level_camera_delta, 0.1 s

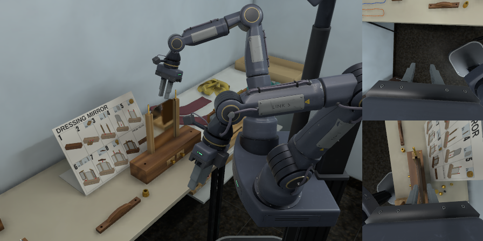R -71 665 1251, -23 94 -24, -74 -2 67, 23. L 45 607 654, -32 94 -13, 57 30 76, 38. Base. Camera 983, 0 54 84, 100 0 0

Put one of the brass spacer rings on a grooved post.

R479497542509513501521 L500500500
